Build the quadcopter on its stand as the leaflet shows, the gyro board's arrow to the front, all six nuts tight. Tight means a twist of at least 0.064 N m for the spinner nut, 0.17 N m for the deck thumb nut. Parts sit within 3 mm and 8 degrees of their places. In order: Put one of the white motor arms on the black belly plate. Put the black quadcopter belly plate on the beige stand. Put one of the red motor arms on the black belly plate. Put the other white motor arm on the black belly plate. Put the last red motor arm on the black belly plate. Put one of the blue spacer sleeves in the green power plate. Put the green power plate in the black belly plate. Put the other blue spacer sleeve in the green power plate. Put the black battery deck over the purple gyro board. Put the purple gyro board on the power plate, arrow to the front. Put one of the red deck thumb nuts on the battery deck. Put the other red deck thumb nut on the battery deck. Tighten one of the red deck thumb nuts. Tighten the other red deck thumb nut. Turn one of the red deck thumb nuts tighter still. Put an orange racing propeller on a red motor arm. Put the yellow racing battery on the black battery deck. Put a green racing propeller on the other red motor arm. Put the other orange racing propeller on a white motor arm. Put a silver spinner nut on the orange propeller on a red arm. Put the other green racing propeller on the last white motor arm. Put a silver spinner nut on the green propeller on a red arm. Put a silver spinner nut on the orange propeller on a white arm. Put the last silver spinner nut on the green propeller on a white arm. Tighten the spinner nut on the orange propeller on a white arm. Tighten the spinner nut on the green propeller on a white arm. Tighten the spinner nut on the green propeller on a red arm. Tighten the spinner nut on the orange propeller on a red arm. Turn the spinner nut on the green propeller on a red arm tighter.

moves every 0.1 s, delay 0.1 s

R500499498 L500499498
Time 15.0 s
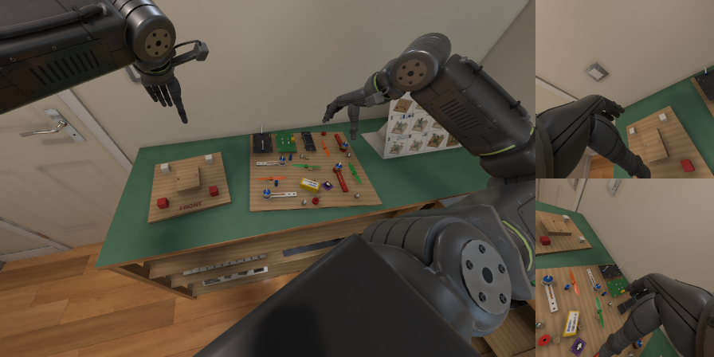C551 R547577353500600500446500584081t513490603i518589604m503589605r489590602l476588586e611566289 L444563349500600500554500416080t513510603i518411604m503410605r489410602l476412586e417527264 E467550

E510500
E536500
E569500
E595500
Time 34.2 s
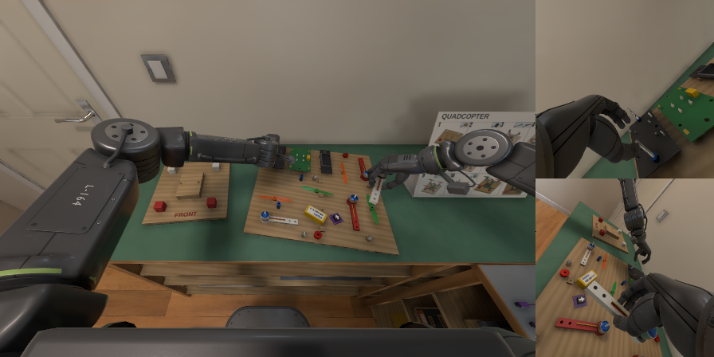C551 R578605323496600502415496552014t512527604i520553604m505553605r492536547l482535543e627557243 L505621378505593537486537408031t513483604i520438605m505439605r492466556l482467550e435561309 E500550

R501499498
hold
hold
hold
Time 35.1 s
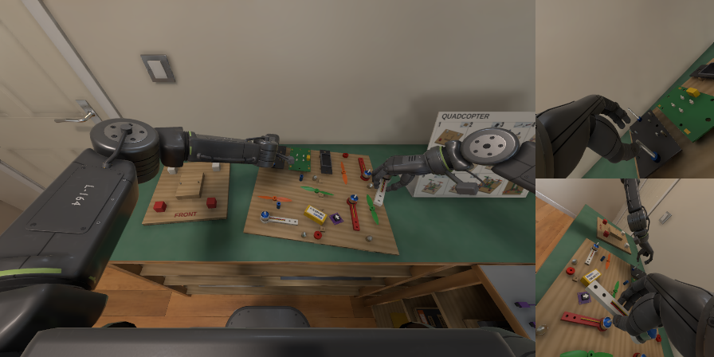C551 R579605322496600501414496551014t513527604i520554605m505553605r492536547l482535543e627557243 L505621378505593537486537408031t513483604i520438605m505439605r492466556l482467550e435561308 E500550

hold
hold
L499507499
L498515499
Rt500510496i499494498 L498524499
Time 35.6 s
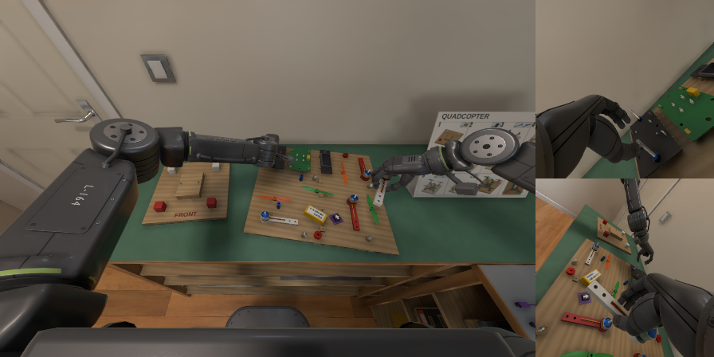C551 R578605322496600501414496551014t513527604i520554605m505553605r492536547l482535543e627557243 L505622378505593537486537408031t513483604i520438605m505439605r492466556l482467550e435563309 E500550

L498529499501499500500e507519499
L499528499e508518499
R499499499 L499524498e507516499
L499519498e504513498
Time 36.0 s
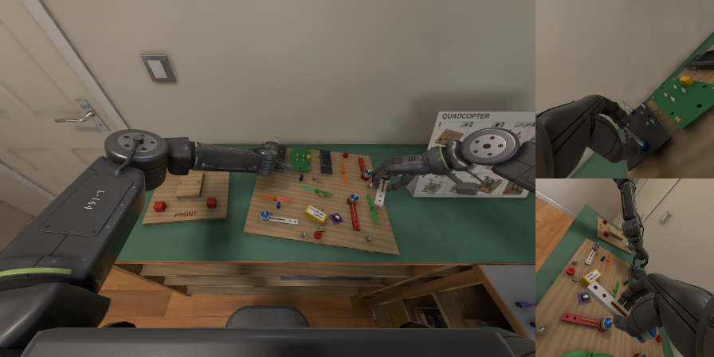C551 R579604322496600501414496551014t512527603i519553605m505553605r492536547l482535543e627557243 L504631378505593537486538408031t513483604i520438605m505439605r492466556l482467550e437568308 E500550

L499517498e505512498
L499515499e505511498
L499514499e504510498
Le503507499
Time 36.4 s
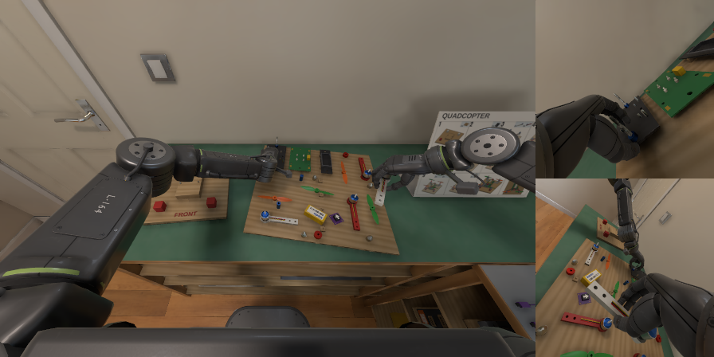C551 R578604322496600501414496551014t512527603i519553605m505553605r492536547l482535543e627557243 L505638378505593537486538408031t513483604i520438605m505439605r492466556l482467550e439572308 E500550

hold
hold
Lt500498500i500502500m500502500
Lt500495500i500504500m500504500
L499500499
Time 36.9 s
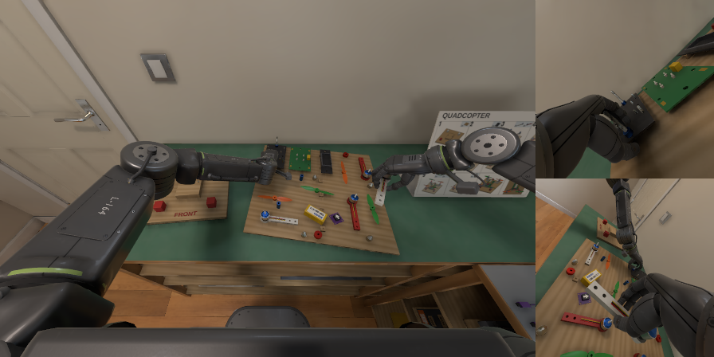C551 R578604322496600501414496551014t512527603i519553605m505553605r492536547l482535543e627557243 L504639378505593537486538408028t513481604i520440605m505440605r492466556l482467550e439573308 E500550

Lt500496500i500504500m500504500
Lt500497500i500504500m500504500
Lt500497500i500504500m500504500
Lt500496500i500504500m500504500
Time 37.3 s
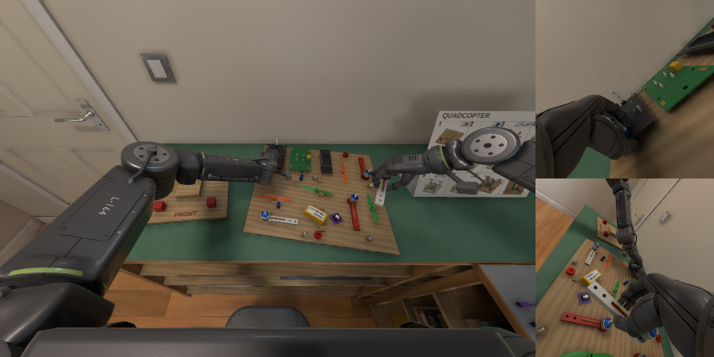C551 R578604322496600501414496551014t512527603i519553605m505553605r492536547l482535543e627557243 L504639378505593537486538408019t513477604i520445605m505445605r492466556l482467550e439573308 E500550

Lt500496500i500504500m500504500
Lt500501500i500504500m500504500
Lt500499500i500501500m500501500
Lt500493498i500502499m500502499r500500499
Lt501487496i499503498m500504498r500500497l500500498
Lt501484495i499506498m500506497
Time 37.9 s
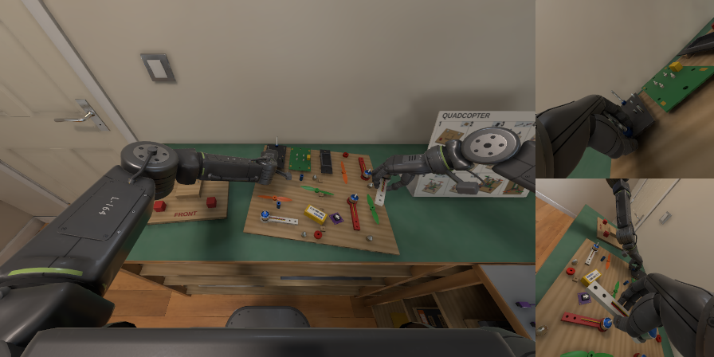C551 R578604322496600501414496551014t512527603i519553605m505553605r492536547l482535543e627557243 L504639378505593537486538408015t513475604i520448605m505447605r492466555l482467549e439573308 E500550

Lt501486496
L499498499m499507497r500500498l501500498
L499492499r500500498
L499484499r500500498l500500498
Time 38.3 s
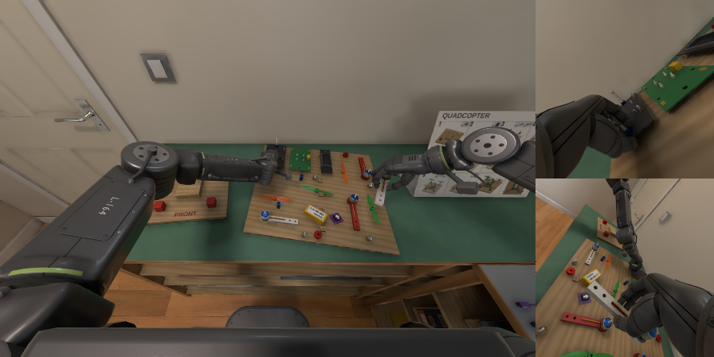C551 R578604322496600501414496551014t512527603i519553605m505553605r492536547l482535543e627557243 L504639378505593537486538408013t513473604i520448605m505448605r492467552l483467547e439573308 E500550

L499475499
L499467499i499507498r500500498l500500498e494479502
L499455499e494471503
L498445498e491465502
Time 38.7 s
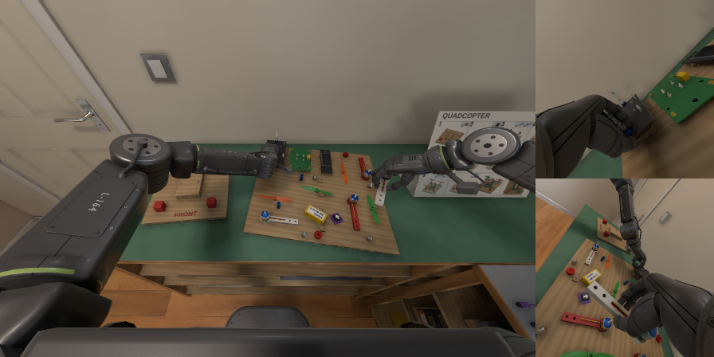C551 R578604322496600501414496551014t512527603i519553605m505553605r492536547l482535543e627557243 L504629378505593537487538408013t513473604i520448605m505448605r492467550l482467545e436566308 E500550

Re499500502 L494440495r500499498l500499498e485462499
L490443491e482463497
L485459486e478474495
L483477484e478483494
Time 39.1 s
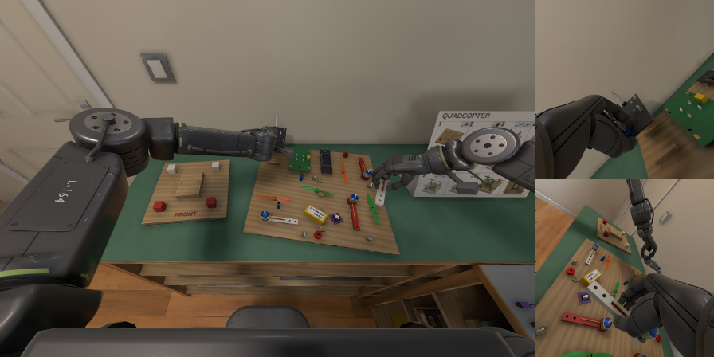C551 R578604322496600501414496551014t512527603i519553605m505553605r492536547l482535543e627557243 L501609375505593537486538408013t513473604i520448605m505448605r492466548l482466543e430554308 E500550

L486491488t501489497r500499499l500499500
hold
hold
hold
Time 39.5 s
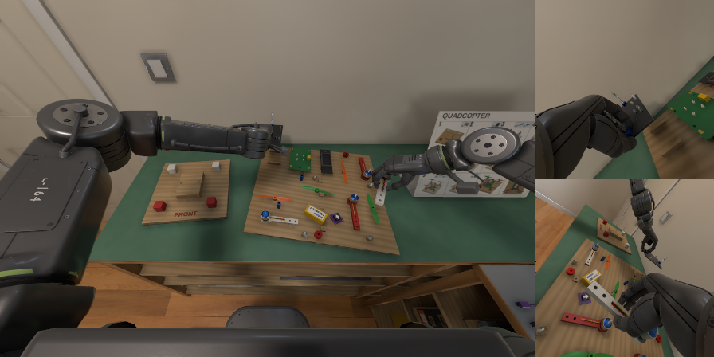C551 R579604322496600501414496551014t512527603i519553605m505553605r492536547l482535543e627557243 L499608373505593537486538408013t513473604i520448605m505448605r492465547l482465543e426552307 E500550

Lr499499500
L499499498 B500501501
B500505511
B500513528
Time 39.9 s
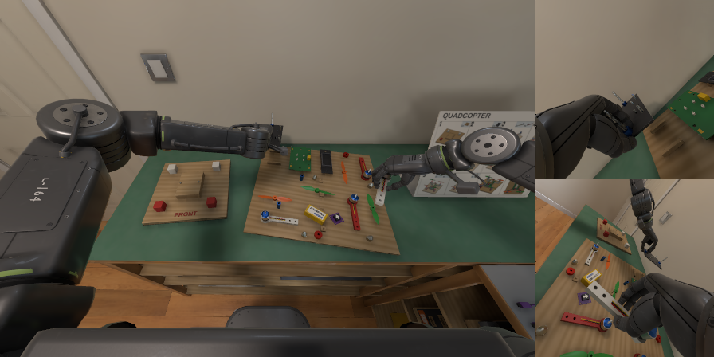C551 R578604322496600501414496551014t512527603i519553605m505553605r492536547l482535543e626557243 L498608373505593537486537408013t512473604i520448605m505448605r491464547l482465543e425552307 E500550

B500521544
R494498500500499499500 B500525551
R495498499 B500523548
B500517534
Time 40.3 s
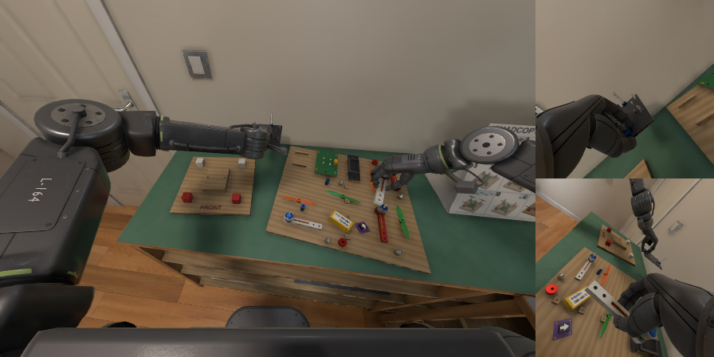C551 R579604322497600501413497550014t512527603i519553605m505553605r492536547l482535543e631557240 L499608372505593537487537408013t513473604i520448605m505448605r491464547l482465543e430552307 E500550

B500508515
L507497497501500500500
hold
hold
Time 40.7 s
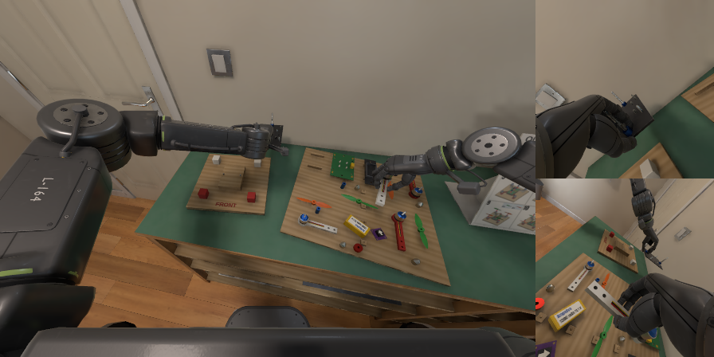C551 R578604322496600501414496550014t512527603i519553605m505553605r492536547l482535543e626557243 L499608372505593537487538408013t513473604i520448605m505448605r491464547l482465543e425552307 E500550

L496500500
hold
hold
hold
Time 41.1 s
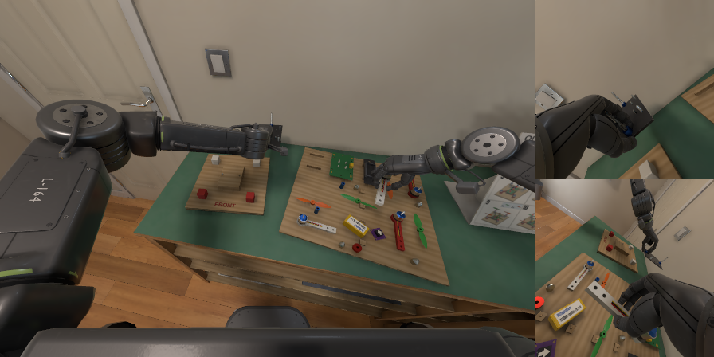C551 R579604322497600501413496550014t512527603i519553605m505553605r492536547l482535543e628557243 L499608372506593537487538408013t513473604i520448605m505448605r491464547l482465543e426552306 E500550

hold
hold
hold
hold
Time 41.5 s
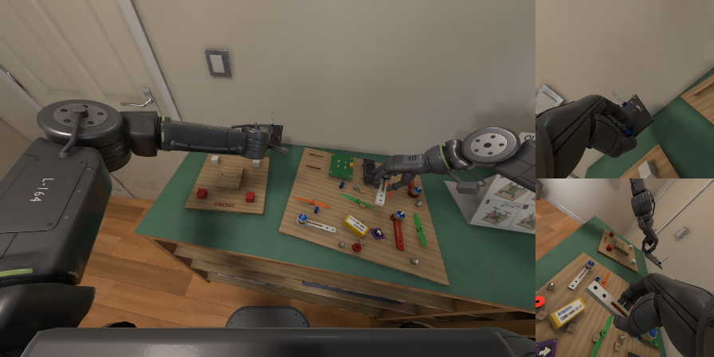C551 R579604322497600501413496550014t512527603i519553605m505553605r492536547l482535543e627557243 L499608372505593537487538408013t513473604i520448605m505448605r491464547l482465543e426552306 E500550

L492499493i498507497m501506498
L484499487
L471499477501499500500
L461499470502499500500e461496485
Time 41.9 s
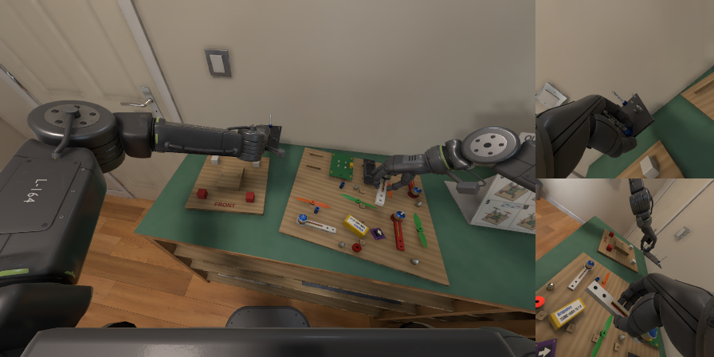C551 R578604322496600501413496550014t512527603i519553605m505553605r492536547l482535543e627557243 L494608369505592538487538409013t513474604i520448605m506448605r491464547l482465543e421552305 E500550

L454499465502498500500
L451499462502498500500
L449500461
L450503461501499500500e453503468
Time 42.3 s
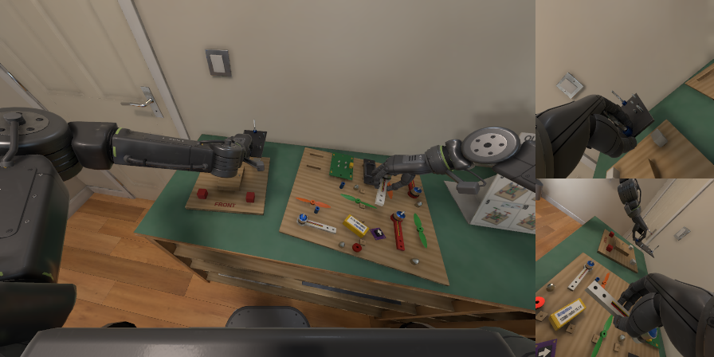C551 R579604322496600501413496550014t512527603i519553605m505553605r492536547l482535543e627557243 L478608357505591540489541409013t513474604i520448605m506448605r491464547l482465543e404551297 E500550

L453514464501499500500e457508468
Rt502510498m500494498 L459527468501498500500e467517473
L470540477e479523483
L482547485e493527493
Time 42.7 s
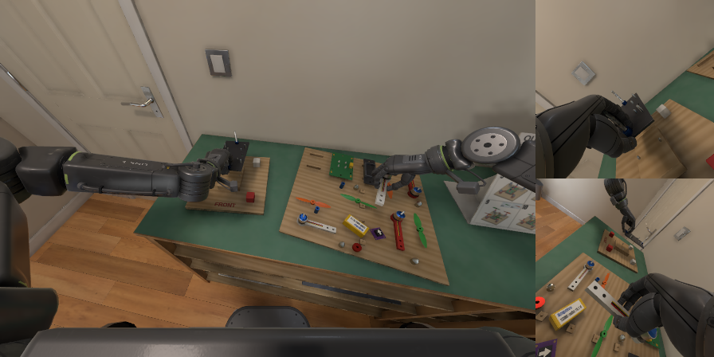C551 R579604322497600501413496550014t513526604i519553604m505553605r492536547l482535543e628557243 L464615346504591541490542410013t513474604i520448605m506448605r491464547l482465543e392556288 E500550

L492542493e501525500
L496533496e505519503
L499519498501500500500t502488496
L499510498
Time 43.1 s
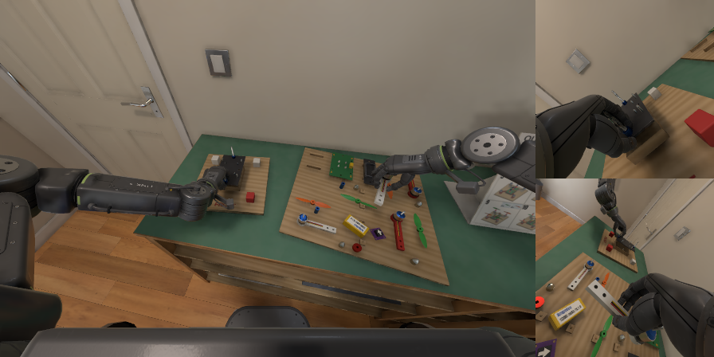C551 R579604322497600501413496550014t513526604i519553605m505553605r492536547l482535543e627557243 L462628345504591541490542410013t513474604i520448605m506448605r491464547l482465543e392563287 E500550

L499505498
Rt500511497m500495498 L499503499
L500502499
L500502499
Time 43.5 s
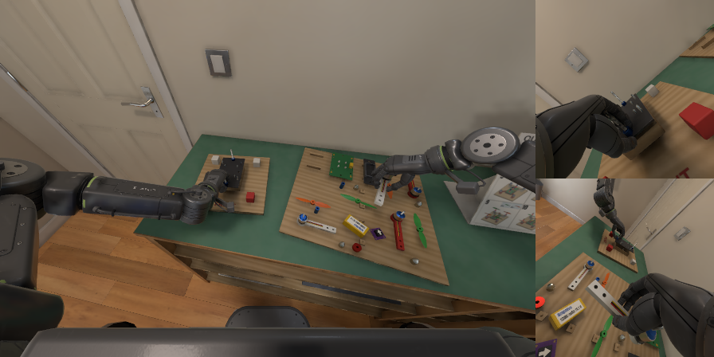C551 R579604322497600501413496550014t513526604i519553604m506553605r492536547l482535543e627557243 L462630345504591542490542410013t513474604i520448605m506448605r491464547l482465543e393564288 E500550

L499502499
hold
L499501499
hold
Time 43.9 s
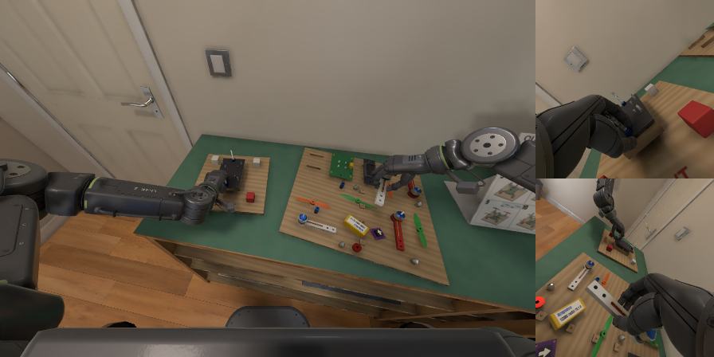C551 R579604322497600501413496550014t513526604i519553604m506553605r492536547l482535543e627557243 L462631345504591542490542410013t513474604i520448605m506448605r491464547l482465543e393565288 E500550

hold
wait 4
L500501499500498501500
L500503499500495502500
L500504499500494502500
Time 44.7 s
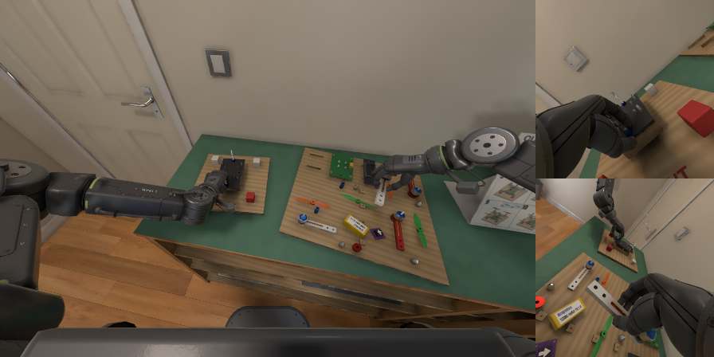C551 R579604322497600501413496550014t513526604i519553604m506553605r492536547l482535543e627557243 L462631345503591542491542410013t513474604i520448605m506448605r491464547l482465543e394566289 E500550

L500504499501498501500
L500502499501503500500
L499501499501509500500
L498500499500511500500
